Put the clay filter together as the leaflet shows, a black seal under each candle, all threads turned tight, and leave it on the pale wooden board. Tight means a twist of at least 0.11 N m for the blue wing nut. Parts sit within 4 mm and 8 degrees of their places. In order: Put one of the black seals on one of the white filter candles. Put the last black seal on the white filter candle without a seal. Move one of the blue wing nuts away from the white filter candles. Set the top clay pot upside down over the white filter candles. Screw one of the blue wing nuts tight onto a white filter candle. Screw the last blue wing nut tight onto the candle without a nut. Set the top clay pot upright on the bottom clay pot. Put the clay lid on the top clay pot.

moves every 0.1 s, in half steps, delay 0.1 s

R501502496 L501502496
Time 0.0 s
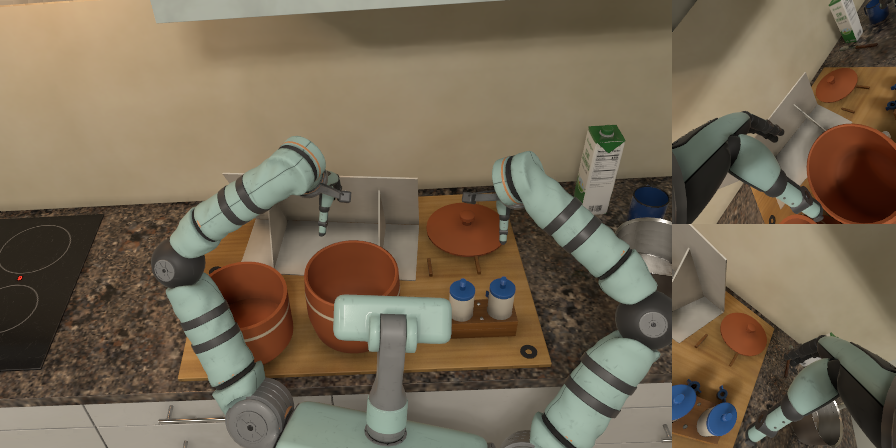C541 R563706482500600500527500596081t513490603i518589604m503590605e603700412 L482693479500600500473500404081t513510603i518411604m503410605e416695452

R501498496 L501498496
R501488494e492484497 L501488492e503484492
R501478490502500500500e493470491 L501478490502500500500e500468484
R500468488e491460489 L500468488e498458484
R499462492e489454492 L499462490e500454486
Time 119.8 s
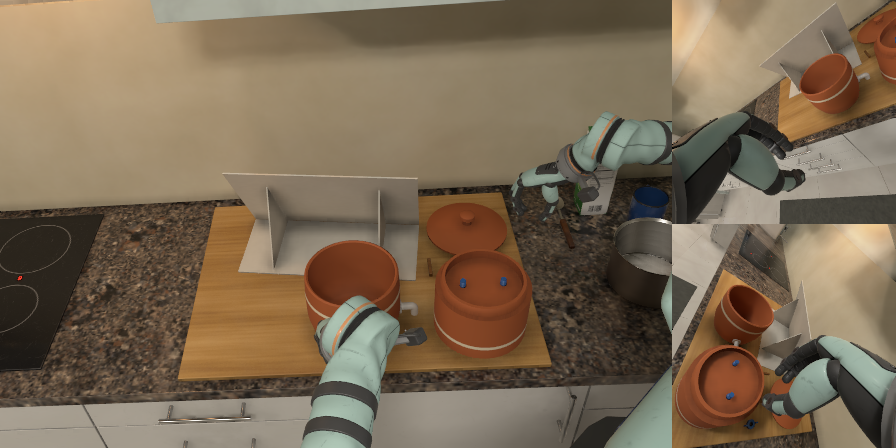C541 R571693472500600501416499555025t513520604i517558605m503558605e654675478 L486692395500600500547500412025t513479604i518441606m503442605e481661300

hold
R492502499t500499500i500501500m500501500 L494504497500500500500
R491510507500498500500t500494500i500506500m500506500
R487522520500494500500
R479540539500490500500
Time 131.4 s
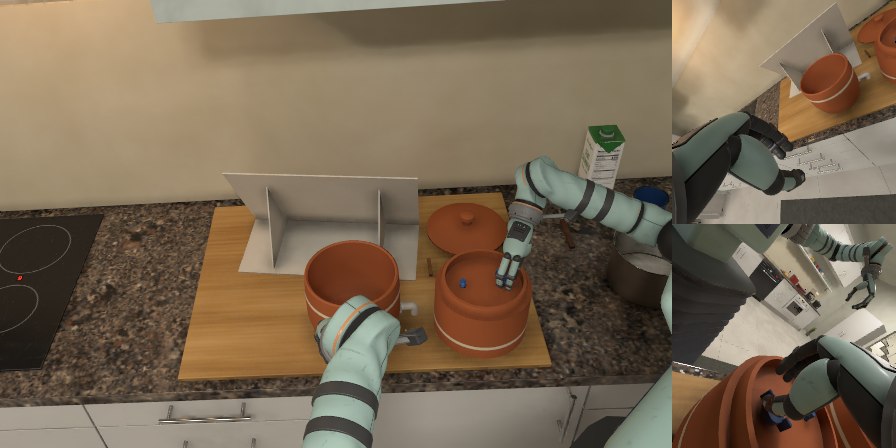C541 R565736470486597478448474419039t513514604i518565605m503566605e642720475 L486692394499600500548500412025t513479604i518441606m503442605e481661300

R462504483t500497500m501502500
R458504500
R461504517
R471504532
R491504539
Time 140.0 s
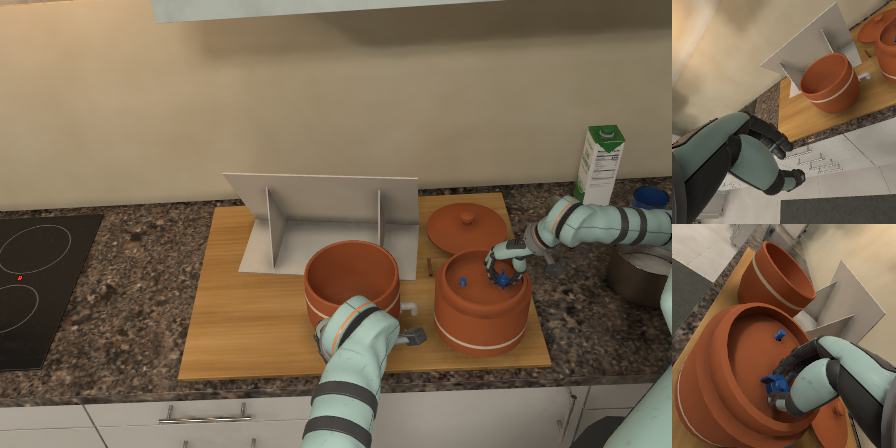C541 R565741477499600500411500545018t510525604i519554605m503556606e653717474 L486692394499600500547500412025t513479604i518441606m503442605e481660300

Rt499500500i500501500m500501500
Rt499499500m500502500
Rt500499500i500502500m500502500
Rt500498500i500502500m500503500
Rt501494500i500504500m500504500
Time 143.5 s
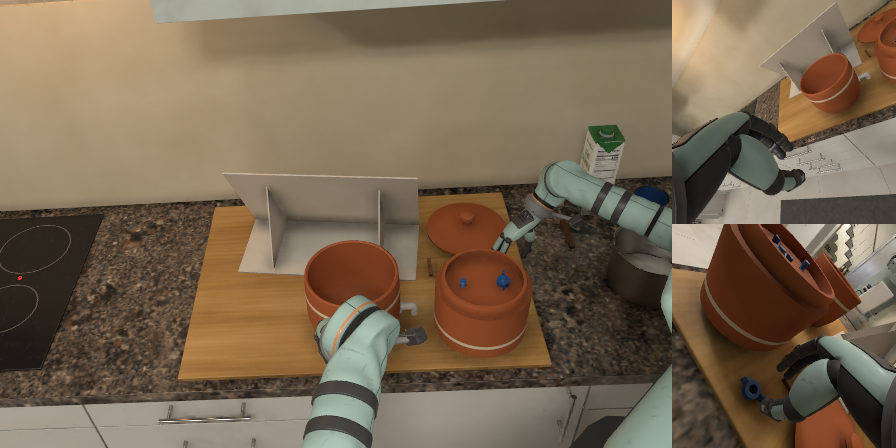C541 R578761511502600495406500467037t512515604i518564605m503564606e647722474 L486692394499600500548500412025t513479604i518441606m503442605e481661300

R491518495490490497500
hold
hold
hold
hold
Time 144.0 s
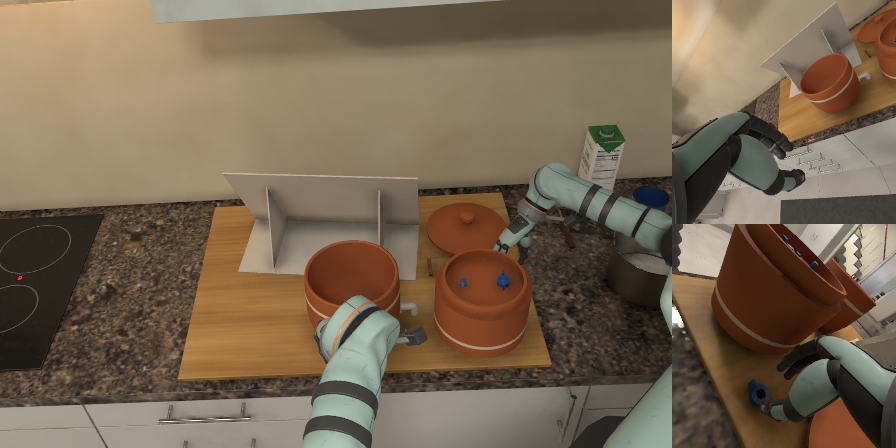C541 R577763510504600491407500462037t512515604i518564605m503564606e644722474 L486692394499600500548500412025t513479604i518441606m503442605e481661300

R496510501
R496518499
R498528498
R498532498
R498530500
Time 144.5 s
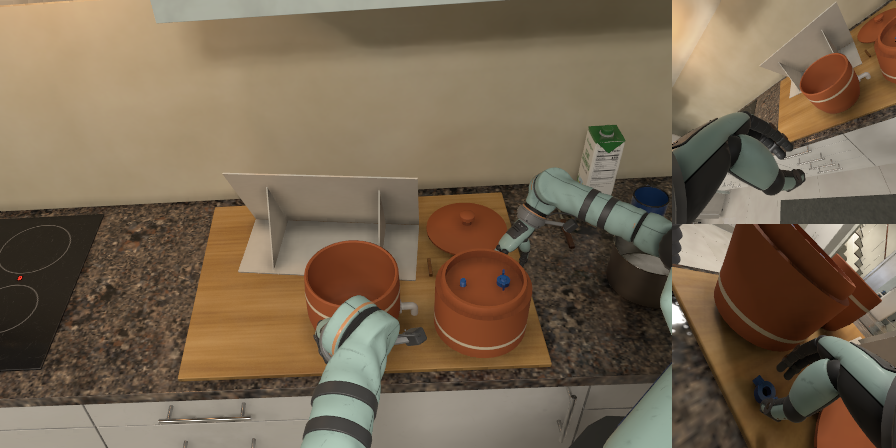C541 R577768510504599491407500463037t512515604i518564605m503564606e643724473 L486692394499600500548500412025t513479604i518441606m503442605e481661300

R498526500
R498520500
R496514499
R496508499
hold
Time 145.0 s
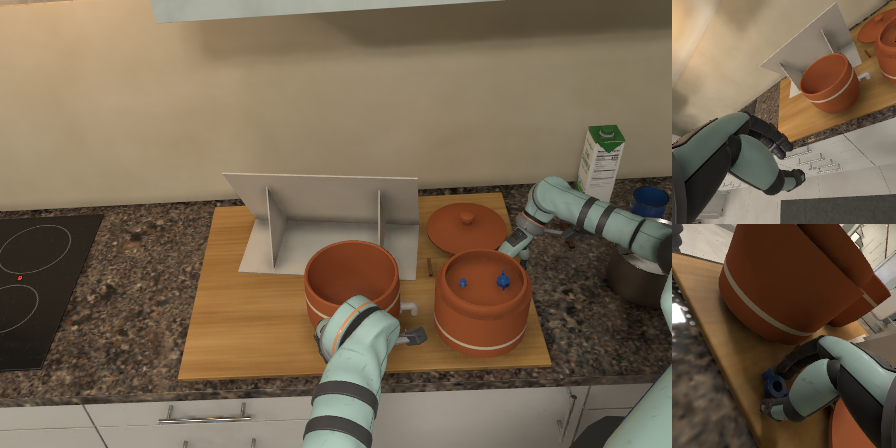C541 R577773510504600491407500463037t512515604i518564605m503564605e642726472 L486692394499600500548500412025t513479604i518441606m503442605e481661300

R498504502
Rm501500500
Rt501503500i500497500m500497500
Rt501505500i500495500m500495500
hold
Rt500504500i500495500m500494500
Rt500504500i500495500m500494500
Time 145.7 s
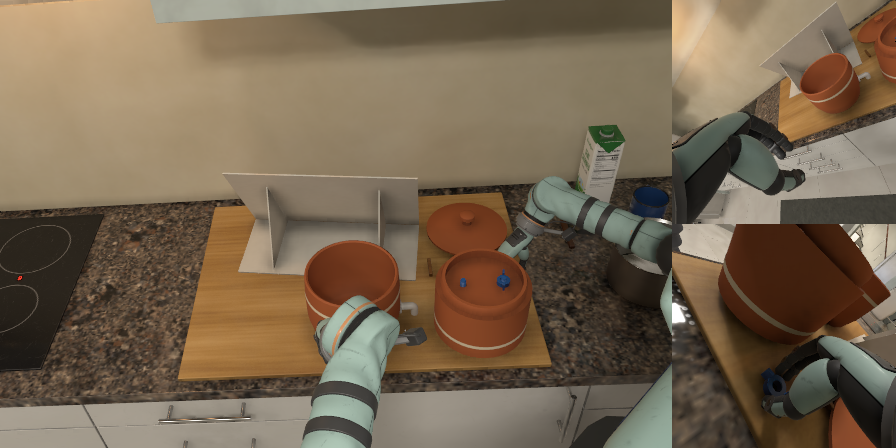C541 R577773510503600491407500463027t513520604i518558605m503560606e642726472 L486692394499600500548500412025t513479604i518441606m503442605e481661300

Ri500495500m500494500
Rt500504500i500495500m500494499
Rt500499500i499500500m500494499
Ri500501500m500494500
Rt500501500i500498500m501500500
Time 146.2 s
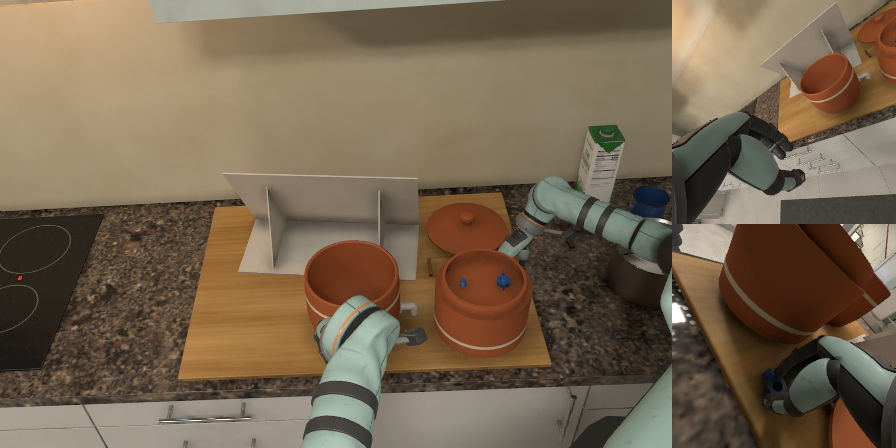C541 R577773510504600491407500463023t513520605i518556606m503553606e642726472 L486692394499600500547500412025t513479604i518441606m503442605e481661300

Rt500509498i500494498m500499499
Rt501516496i499490497m500498498
Rt501518495i499489497m500496498
R496498499m500495498
R496494499i500489497
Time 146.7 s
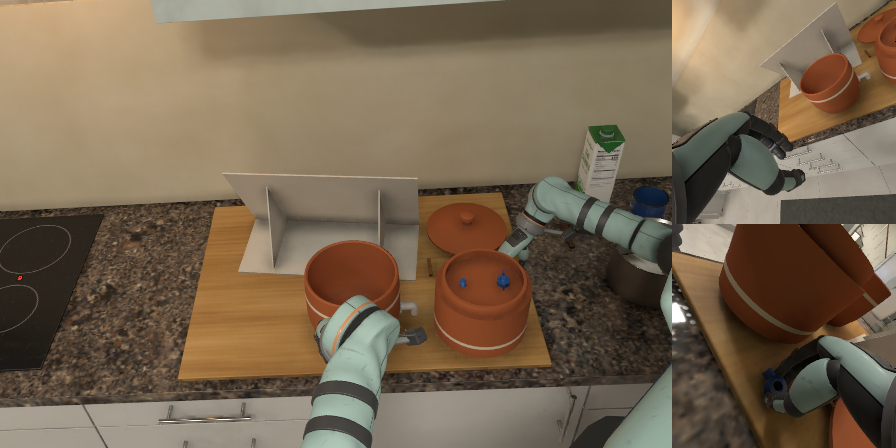C541 R577772510504600491407500463019t513523604i517554605m503554605e642726472 L486692394499600500548500412025t513479604i518441606m503442605e481661300

R496490499
R498486500
R498480500
R496478499
R496482501
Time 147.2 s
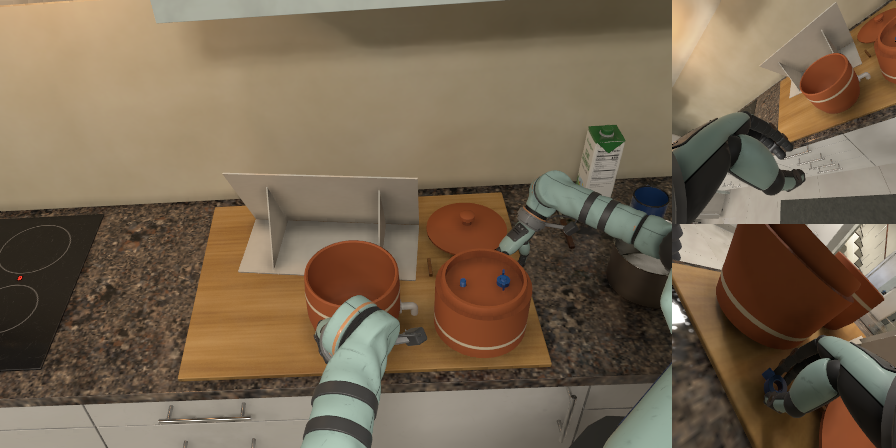C541 R577767510504600491407500463018t512523604i518554605m503554605e644723473 L486692394499600500548500412025t513479604i518441606m503442605e481661300

R496488501
R496494499
hold
hold
hold
R493490505500498500500
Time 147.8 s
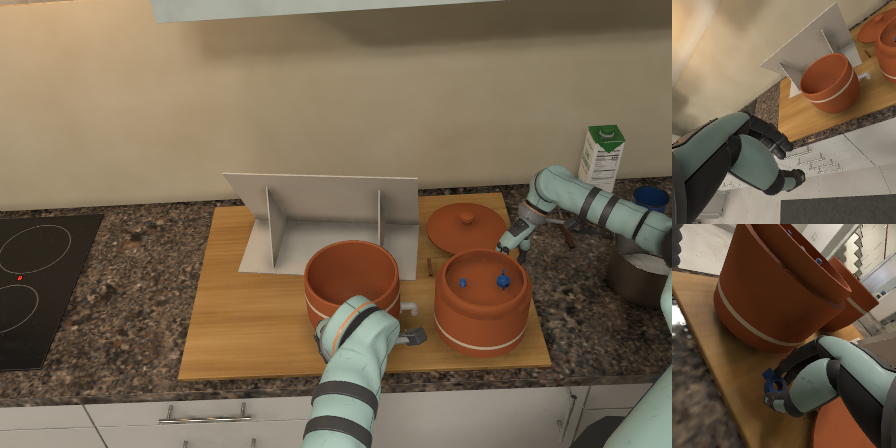C541 R577765510504600491407500462018t512523604i518554605m503554605e644723473 L486692394499600500548500412025t513479604i518441606m503442605e481661300

R488474511
R483450518500498498500
R477426523498496498500
R471412520498494500500
R464406511500492500500
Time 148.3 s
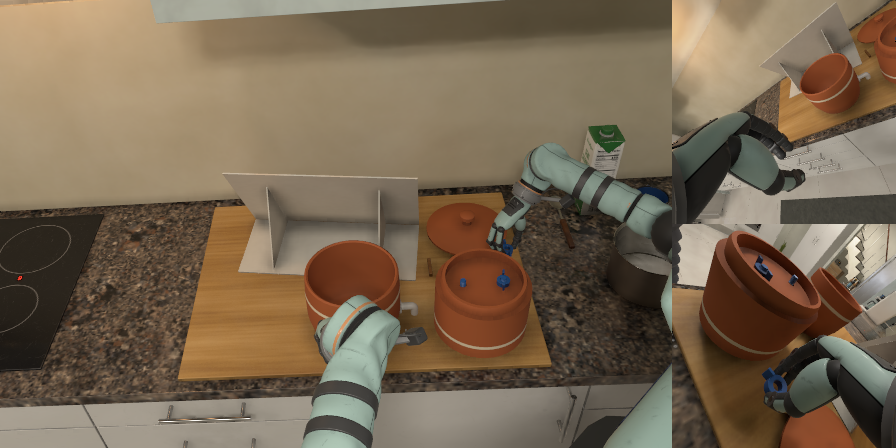C541 R572746515504599490409500458018t512523604i518554605m503554605e637713478 L486692394499600500548500412025t513479604i518441606m503442605e481661300

R458410496500488498500
R450418479498482498500
R441434458498476500500
R435452441498472500500
R435470431496470499500
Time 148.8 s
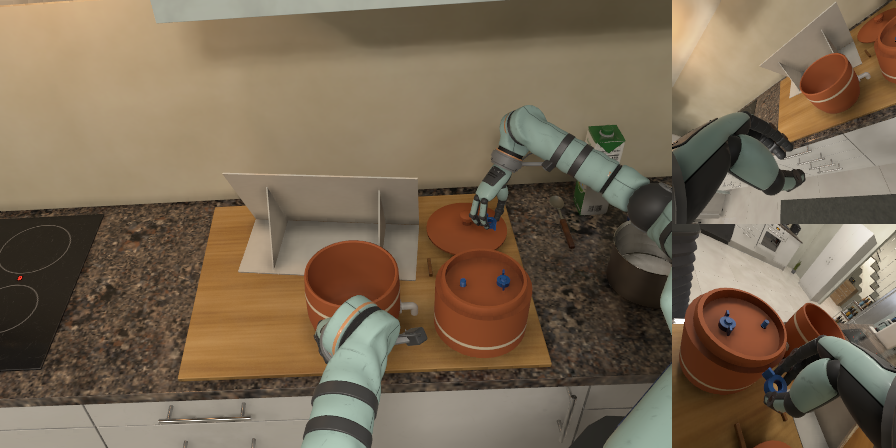C541 R557726504507599491420500440018t512523604i518554605m503554605e623701480 L486692394499600500548500412025t513479604i518441606m503442605e481661300

R438486421496468499500t503515495
R445502416496468497500
R453512417496468497500
R464518426498470500500
R476520442498476500500t501512497i499490497m501496499
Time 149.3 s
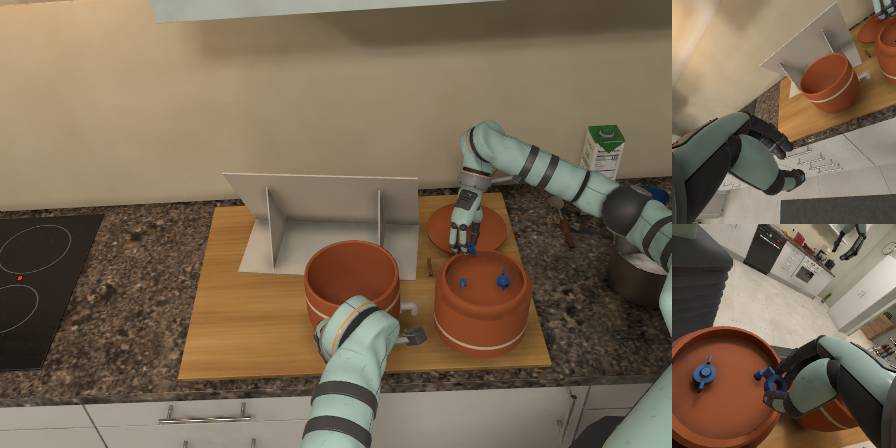C541 R546727482512599492441500419018t514523604i518554606m503554605e612703478 L486692394499600500548500412025t513479604i518441606m503442605e481661300

R487516464498484500500t500511497i499491497m501497499
R493512479498490500500t500510498i499492497
R495508491m500497499
hold
hold
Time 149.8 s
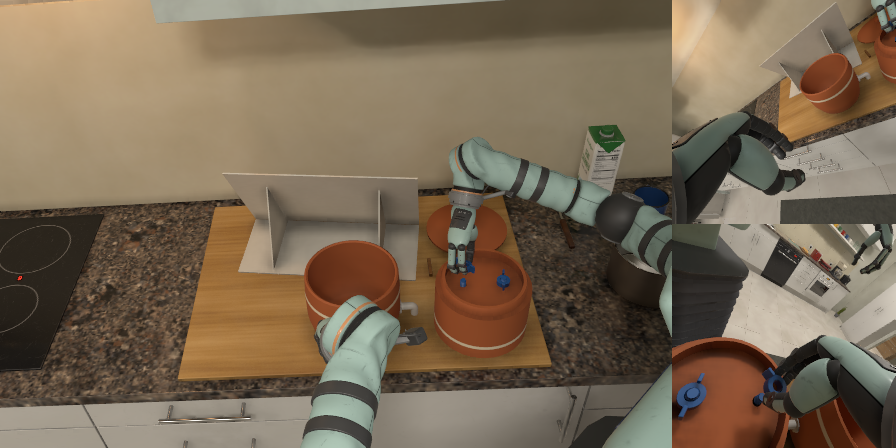C541 R545729478512599492447500415019t513522604i518554605m504554605e611704477 L486692394499600500547500412025t513479604i518441606m503442605e481661300

R496510501
R496516501502500502500
R494524503
R494530503501500504500
R496528501e526526500
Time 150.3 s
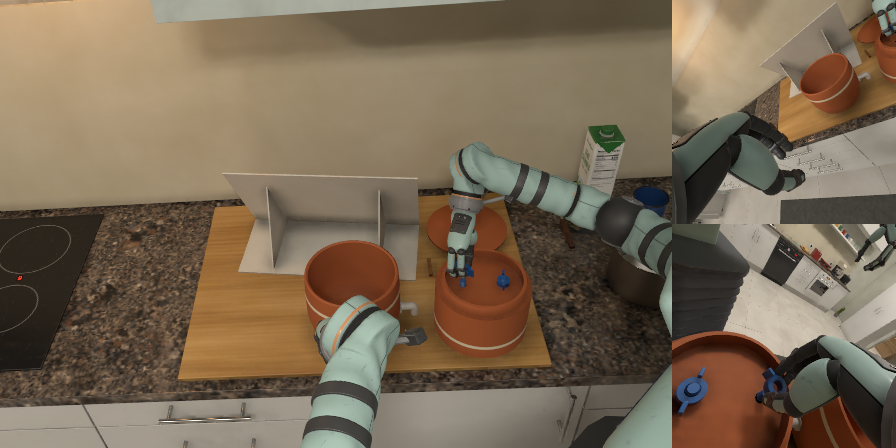C541 R545734478510599493447499415019t513522604i518554605m504553605e612708476 L486692394499600500548500412025t513479604i518441606m503442605e481661300

R496522501502500500500e524522499
R496516501
R496516499
R494516501
R494518501
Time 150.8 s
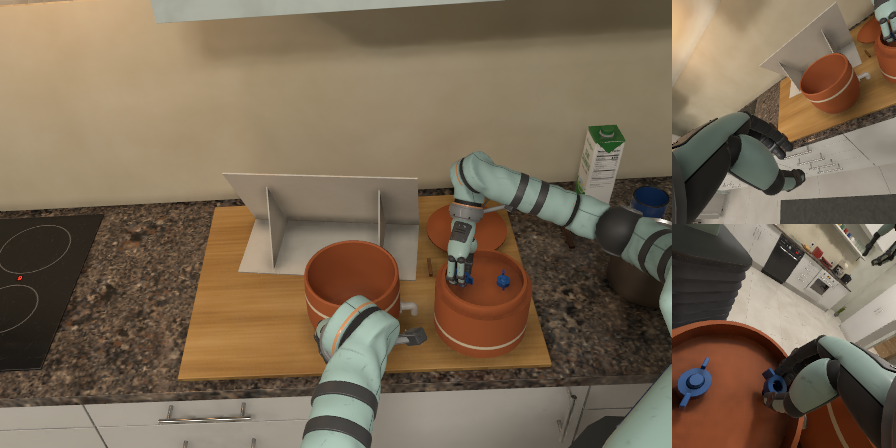C541 R545738478510599494447500415019t513522604i518554605m504554605e612711475 L486692394499600500548500412025t513479604i518441606m503442605e481661300

R496516501
R496510501
R496506501
hold
hold
R497500504495502507500t500506499i500496499m500499500
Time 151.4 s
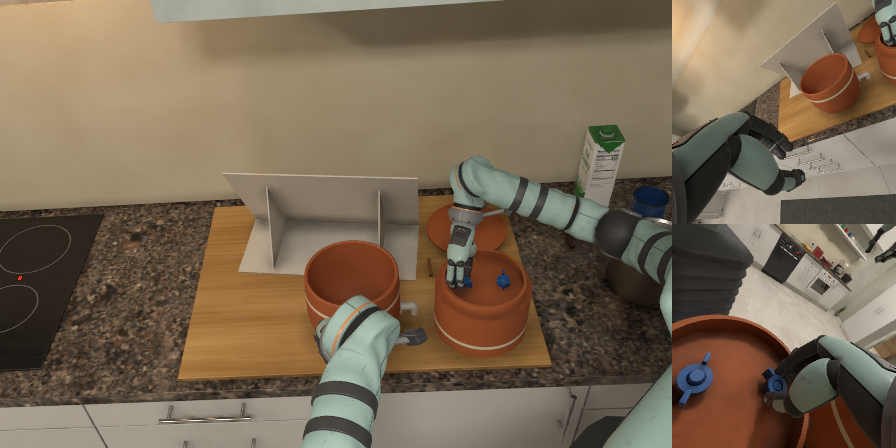C541 R545740478510599494447500415019t513522604i518554605m504554605e612712475 L486692394499600500548500412025t513479604i518441606m503442605e481661300

R500496502490502513500t499500500i500499500m500499500
R500492500490500515500t500499500i500501500m500501500
R503490496490500515500t500498500i500501500m500501500
R503492492490500515500t501498500i500503500m500502500
R506496489490502515500t501498500i500504500m500503500
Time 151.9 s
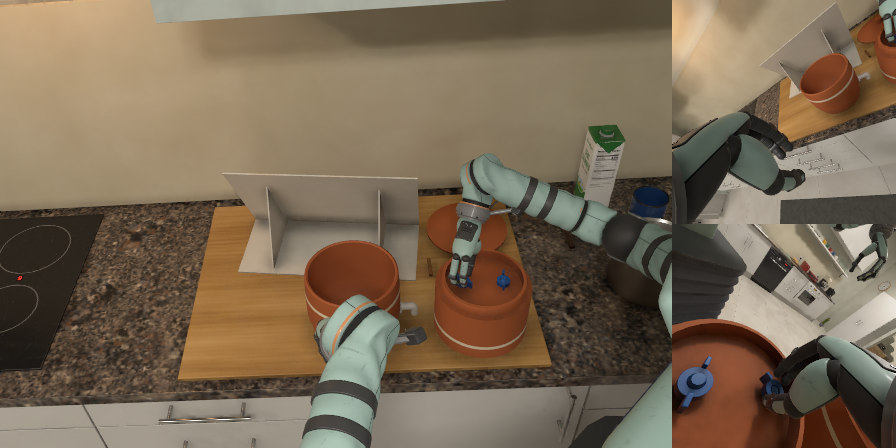C541 R546737477496599485447485416023t513520605i518556605m503555605e617716475 L486692394499600500547500412025t513479604i518441606m503442605e481661300

R503496480490502515500t500493500i500509500m500510500
R499500476490500515500t500492500i500510500m500511500
R488502470493500509500
R476504467t500496500
R464504479
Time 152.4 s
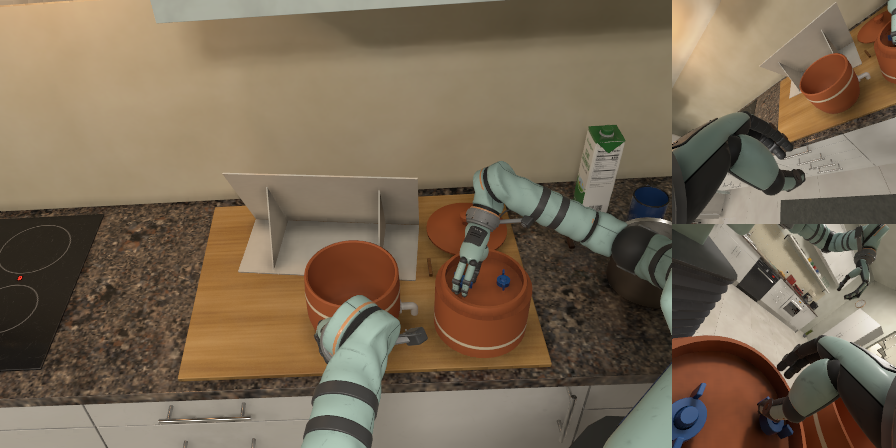C541 R544736469486597478448474418044t514510605i518567605m503567606e620722473 L486692394499600500547500412025t513479604i518441606m503442605e481661300

R458504494
R460504513t497501500
R466506528
R485506538t496500500
R503504541t496498499
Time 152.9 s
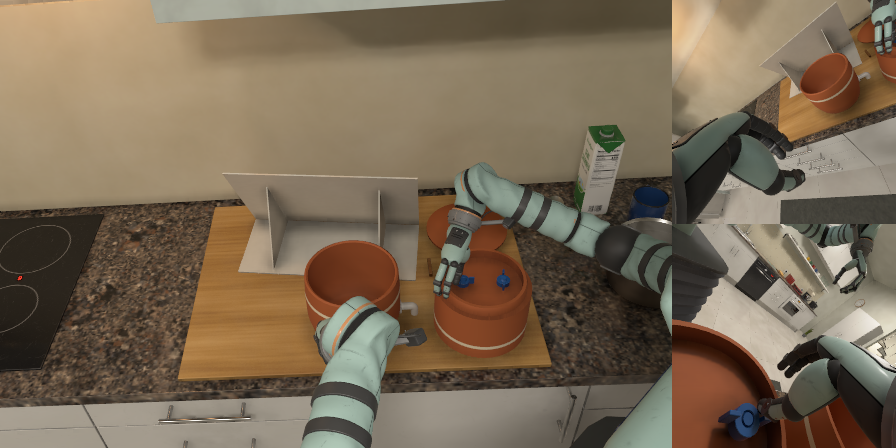C541 R537736473486597478448474418041t513514605i518567605m503567606e611719472 L486692394499600500548500412025t513479604i518441606m503442605e481661300

R520504533
R532504518t498497500
R536504499t500496500
R531504480
R514504468
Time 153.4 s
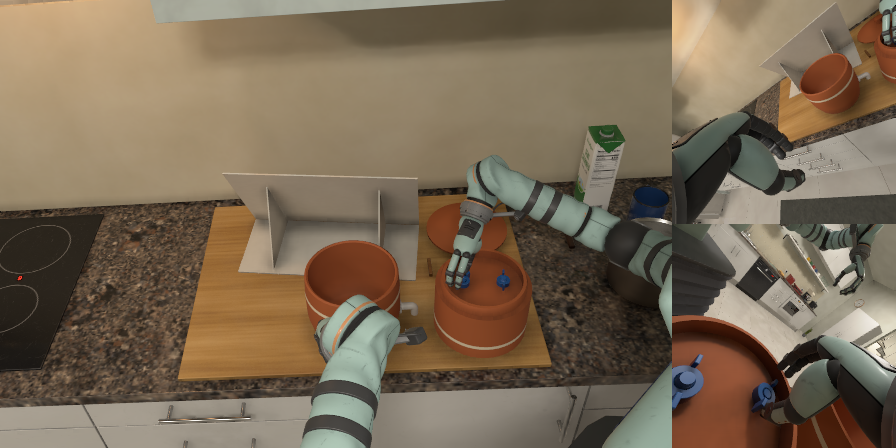C541 R546736474486597479448474418045t510510604i518567605m503567606e619720474 L486692394499600500547500412025t513479604i518441606m503442605e481661300

R499504464t503499500
R480504467
R465504475t504501501
R457504492t501503501
R456504510
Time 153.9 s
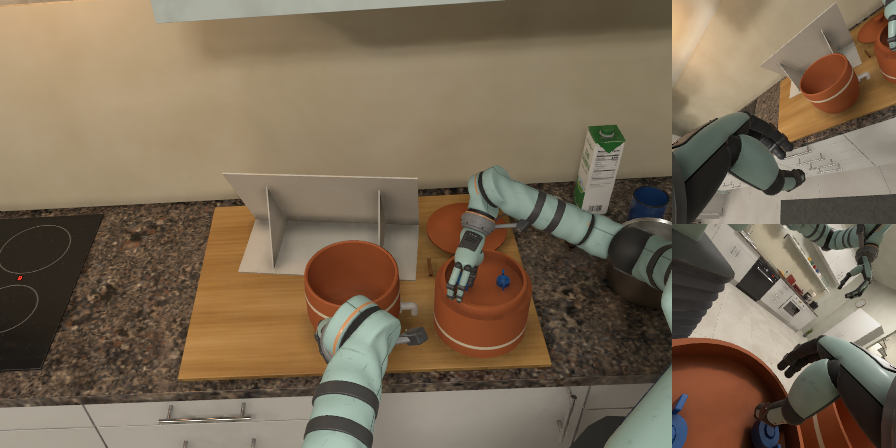C541 R541736468486597478448474418045t517509605i518567605m503567606e616721472 L486692394499600500548500412025t513479604i518441606m503442605e481661300

R466504528t496502500
R482506540t496501500
R503506541t496499500
R520504535t496497500
R532504518t498496500
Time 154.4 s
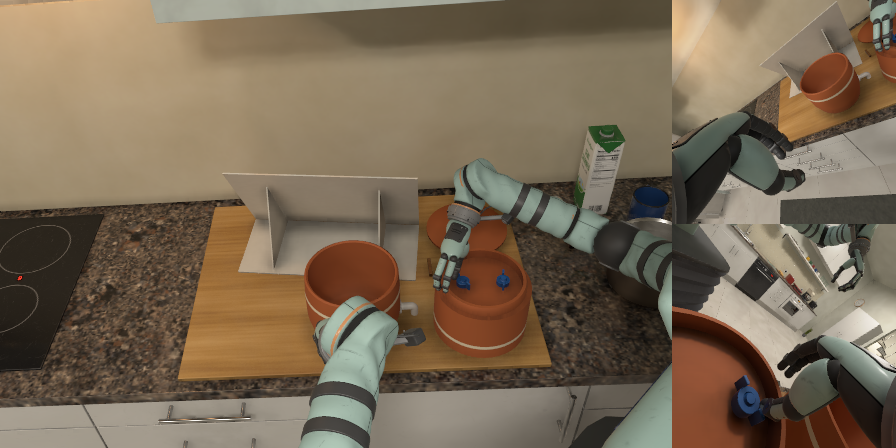C541 R540737477486597478448474418041t511513605i518567605m503567606e613718473 L486693394499600500548500412025t513479604i518441606m503442605e481661300

R536504501e555518507
R529502482t500496500
R516502468t501497500
R499504464
R482504465t503500500
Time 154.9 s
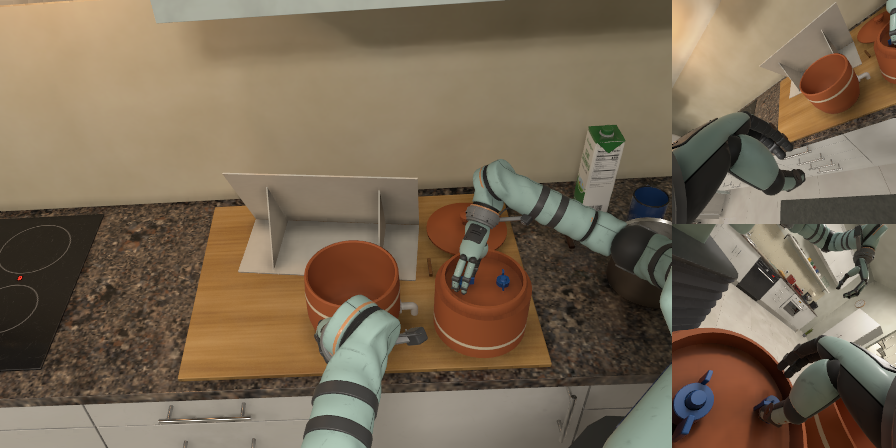C541 R546737471486597479448474418046t510508605i518567605m503567606e621722473 L486692394499600500547500412025t513479604i518441606m503442605e481661300

R467504475
R457506490t502503499
R458506511
R464506527t496502499
R481504538
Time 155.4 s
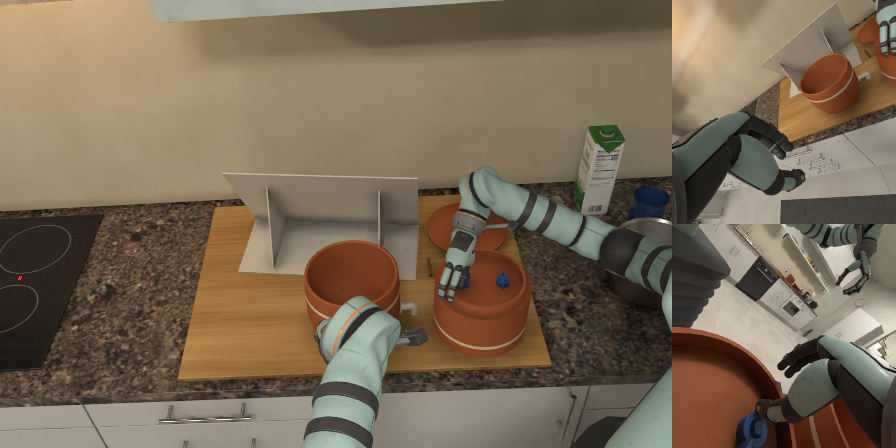C541 R537737471486597478448474418042t516513604i518567605m503567606e612720472 L486692394499600500548500412025t513479604i518441606m503442605e481661300

R499504540t495499500
R518504535t496498501
R531504522t497497501
R536504501t499497501
R531504482t500497501
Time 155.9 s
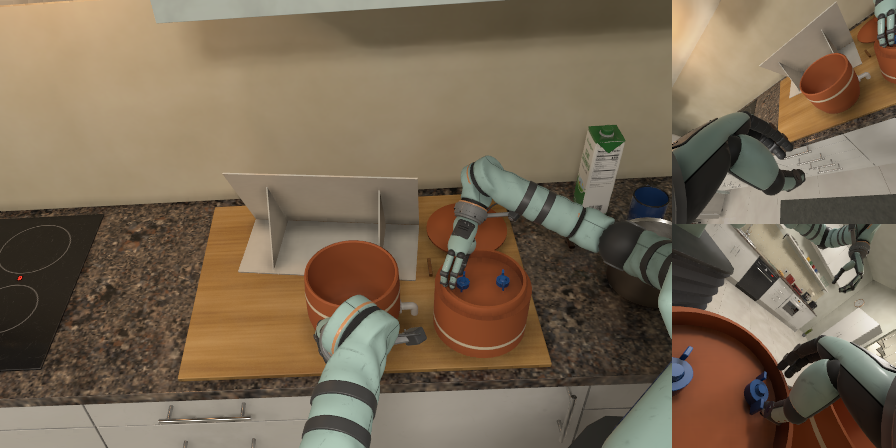C541 R543737477486597478448474418043t510512604i518567605m503567606e617719473 L486692395499600500547500412025t513479604i518441606m503442605e481661300

R516504470t502497500
R503504464
R499504478t503500500
Rt504501500
Rt503502500
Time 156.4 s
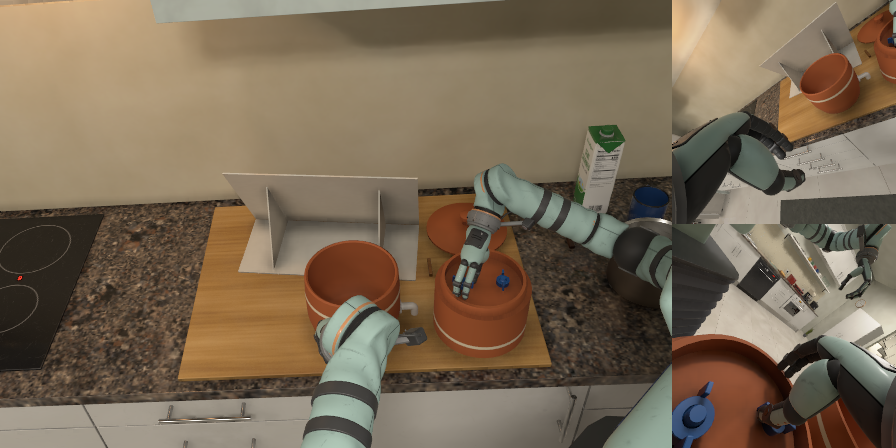C541 R546737471486597479448474418046t511508604i518567605m503567606e622722473 L486692394499600500548500412025t513479604i518441606m503442605e481661300

Rt503503500
R496502501500500498500t501501500i500497500m500497500
R496496512507500495500t500503500i499499500m500499500
R497490524515498490500t500508500i499496500m500497500
R492496527520498489500t500515499i499492499m500496499
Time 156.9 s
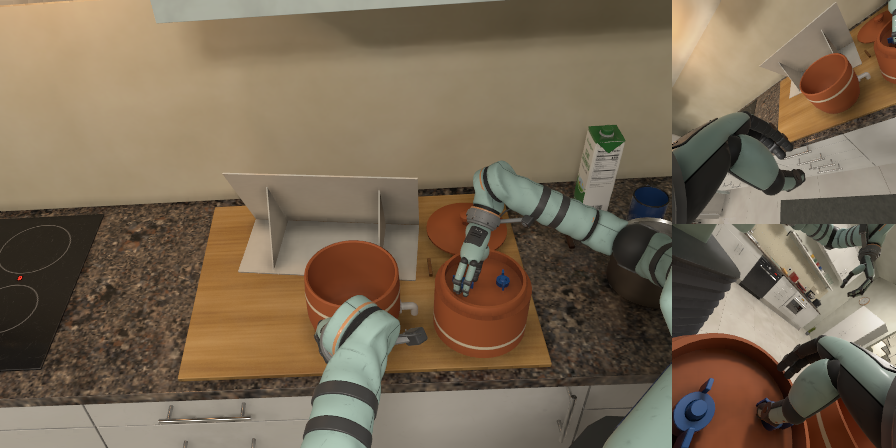C541 R546736474491599486448483416039t513513604i517564605m503565605e620719474 L486692394499600500548500412025t513479604i518441606m503442605e481661300

R488504527520498489500t501517497i500489498m500494498
R487510518518498486500t500501500i500499500m500498500
R489514509518498488500
R492518503511498493500
R494520499
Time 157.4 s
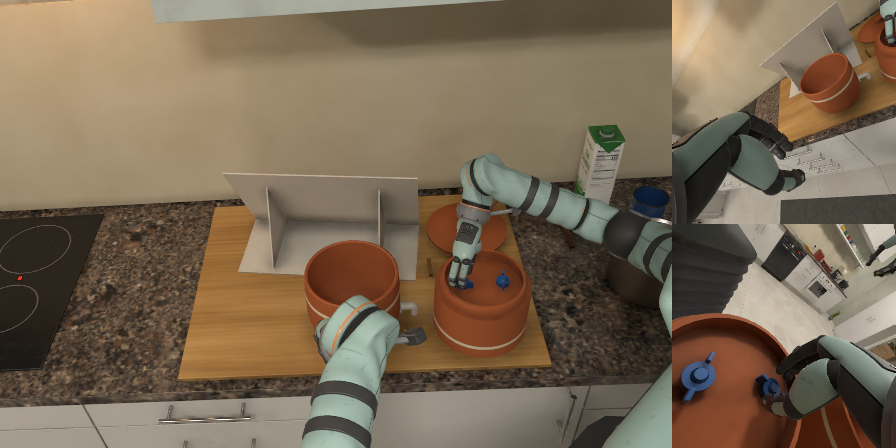C541 R545738478500600499449499414031t513518604i517561605m503562605e616714475 L486692394499600500548500412025t513479604i518441606m503442605e481661300

R496518501
R496514501
R496510501
hold
Rm500501500
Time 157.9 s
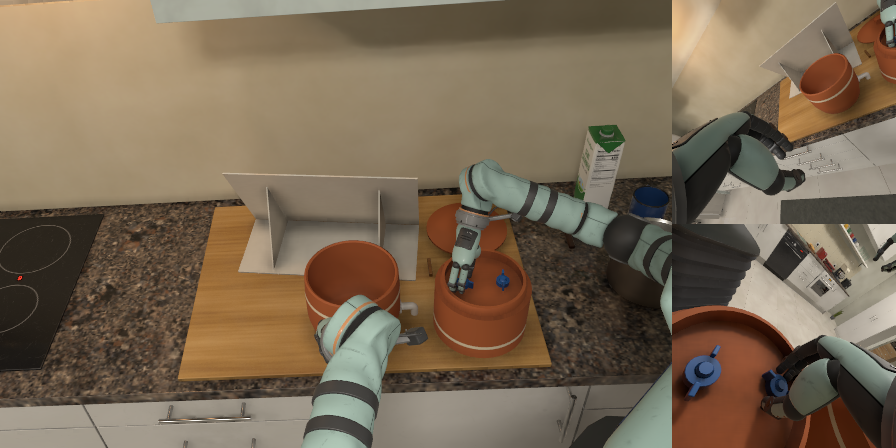C541 R545741478500600499449499414032t513517604i517562605m504561605e616716475 L486692394499600500548500412025t513479604i518441606m503442605e481661300

hold
Rt500502500i500498500m500498500
Rt500505500i500496500m500496500
Rm500496500
Rt500504500i500496500m500495500
Rt500504500i500496500m500495500
Rt500504500i500496500m500495500
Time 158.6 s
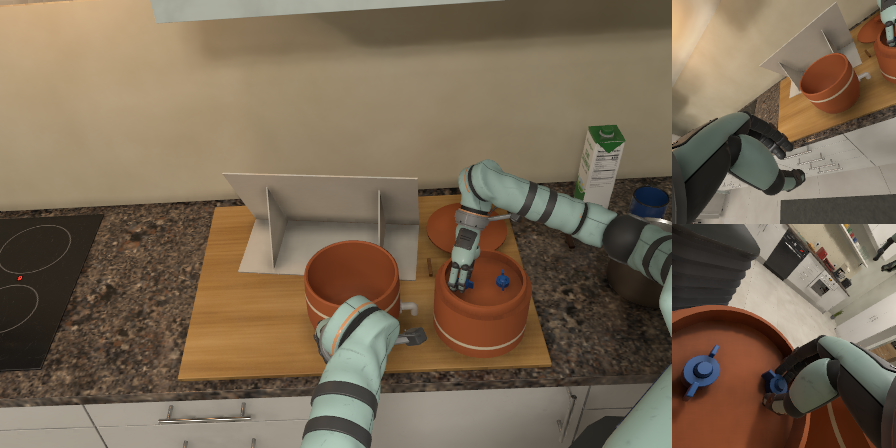C541 R545741478500600499449500414022t513521605i517555606m504556606e616716475 L486692394499600500548500412025t513479604i518441606m503442605e481661300

Rt500499500i500496500m500501500
Rt500508498i500496499m500497499
Rt501517495i500491497m500495497
Rt502520493i500489496m500493497
Rt501515495i500491497m500494498
Rt501515495m500493498
R496502499500506500500t500515496i499490497
R496502499500530500500e542520502
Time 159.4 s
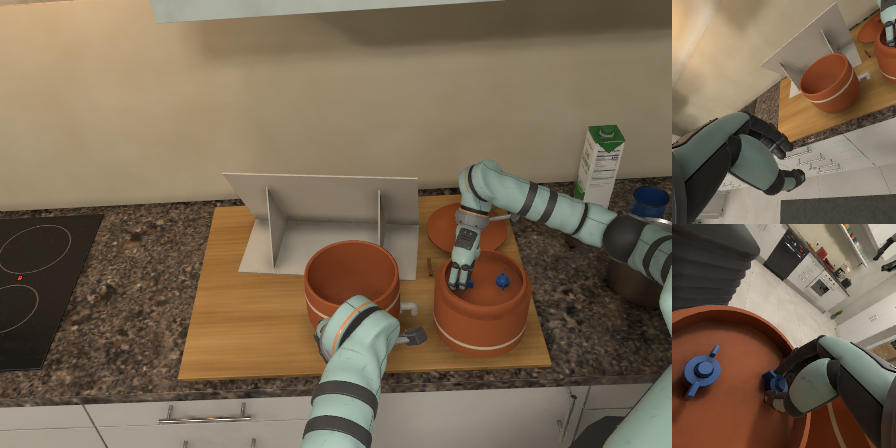C541 R545741478500600499444500417019t513523604i518555605m503555605e616716475 L486692394499600500547500412025t513479604i518441606m503442605e481661300

R496502501500556500500
R496502501500568498500
R496504501500570498500t502518495i500489497
R496504501500570500500t503520493i500488496m500492497
R494504503500570500500t504522492i500487495m500491496e559516496
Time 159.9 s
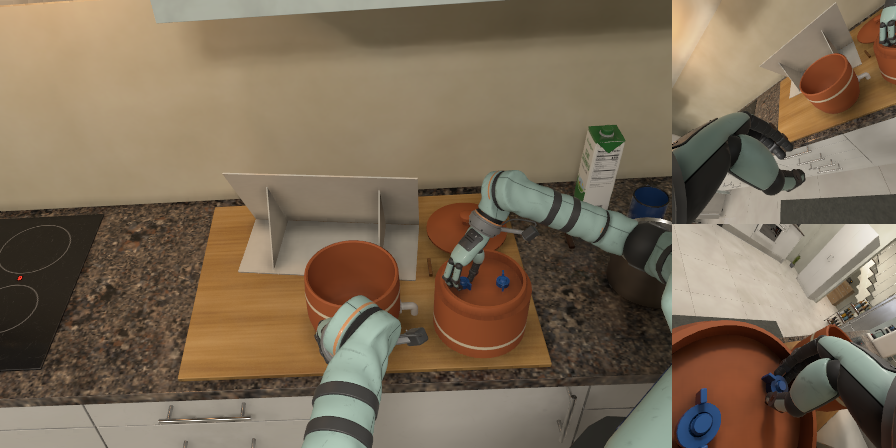C541 R545741477500600500406500467018t510525604i518554605m504556606e628722474 L487692394499600500547500412025t513479604i518441606m503442605e481661300

R494506503500572498500t505521492
R496506503500572498500t506521493
R496504503500572498500e534500501
R496504503498566498500
R496504503498542498500t509521492i498488496m500488495
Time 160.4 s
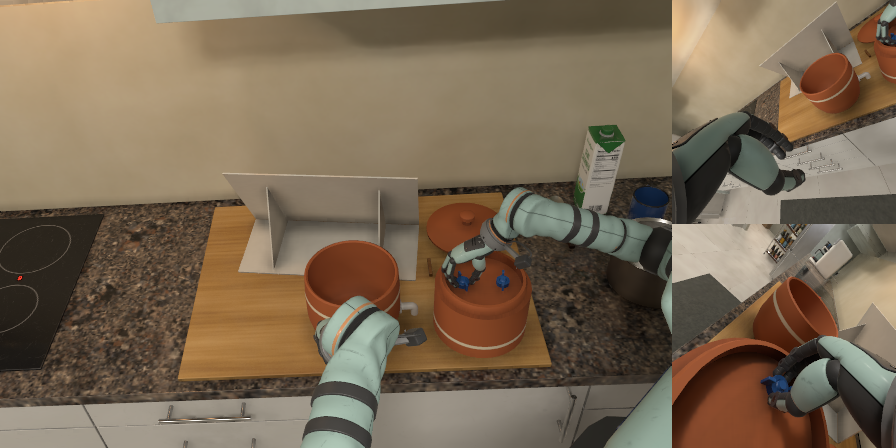C541 R545741477499600500403499526017t508525604i519553604m504556606e633723474 L486692394499600500548500412025t513479604i518441606m503442605e481660300

hold
Rt512521492
hold
Rt510516495i498491497m500491497
Rt503506499i499497499m500497499
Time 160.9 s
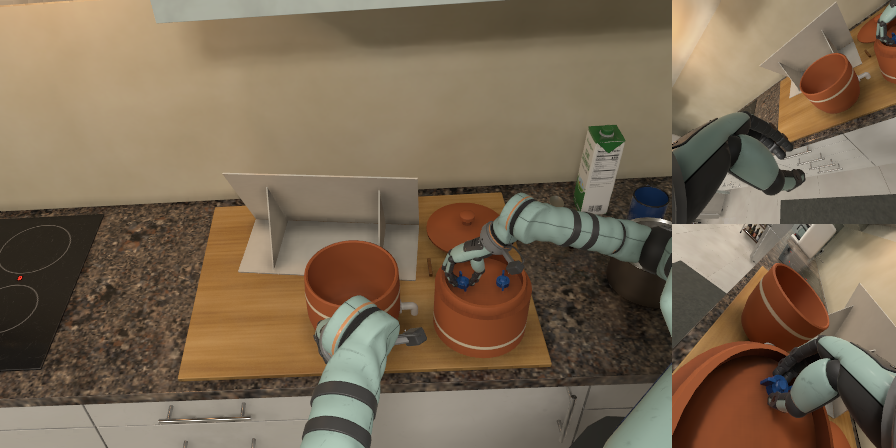C541 R545741478500600500405500532019t508524604i519554605m504557606e632723474 L486692394499600500548500412025t513479604i518441606m503442605e481660300

Rt499500500i500501500m500501500
Rt499499500
Rt500498500i500502500m500502500
Rt500498500i500502500m500502500
Rt501494500i500505500m500505500
Rt503495500i499506500m499505499
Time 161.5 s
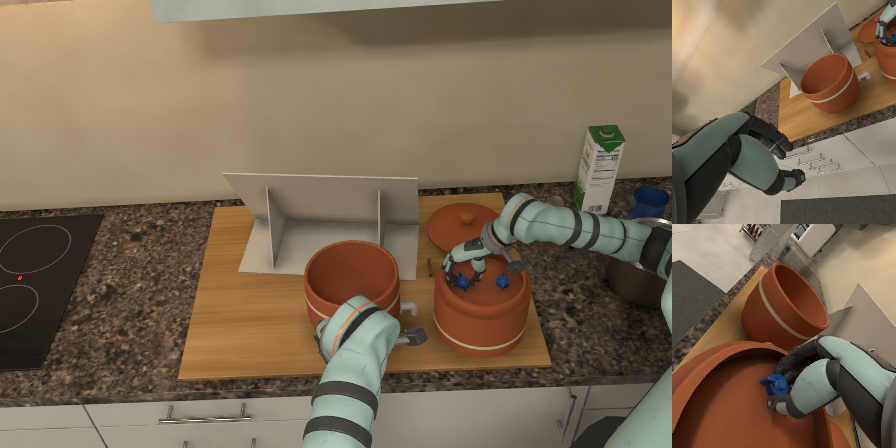C541 R545741478500600500405500532026t508520604i520559605m504559606e632723474 L486692394499600500547500412025t513479604i518441606m503442605e481660300

R496504501t504496500i498506500m499506499
Rt504499500i498502500
Ri499499500m499506500
R494496501m499506501
R494484501
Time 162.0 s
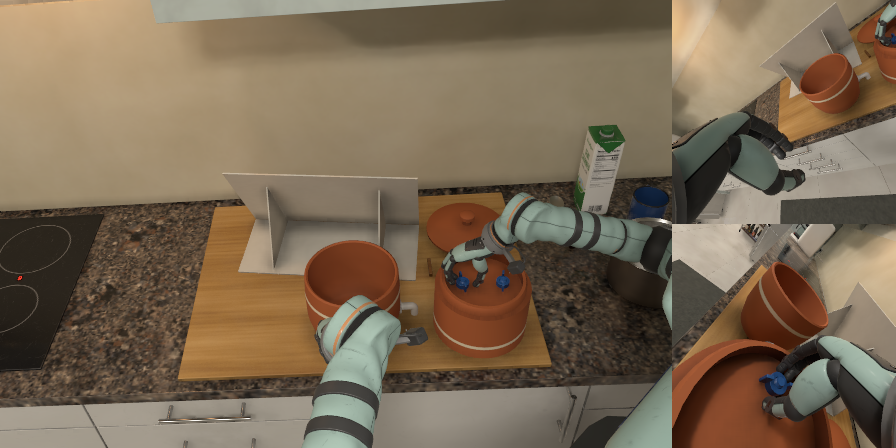C541 R545740478500600500405500532031t512518604i518561605m503561604e632723474 L486692394499600500547500412025t513479604i518441606m503442605e481660300

R494470501
R494462501m500502501
R494468499m500497500
R496478499m501496500
R498490500
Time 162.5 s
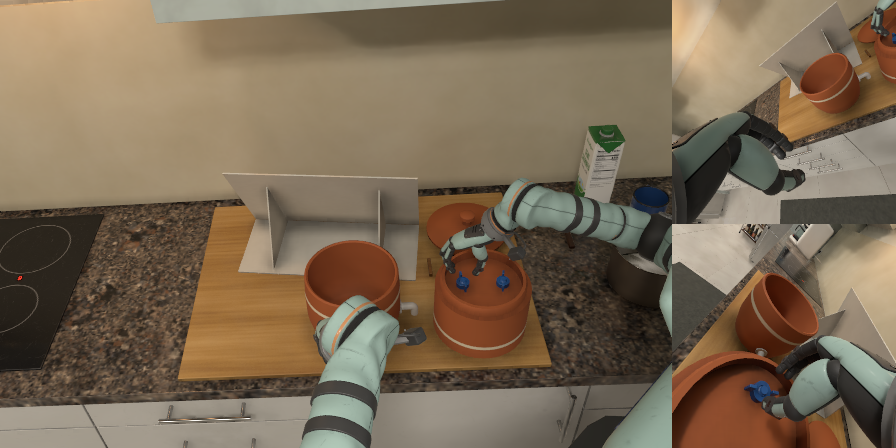C541 R545731478500600500405500532032t512518604i518561605m503563605e631716477 L486692394499600500548500412025t513479604i518441606m503442605e481660300

hold
Rm500499500
hold
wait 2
R502492498500502500500
R510478497500504500500t501506500i500497500m500498500
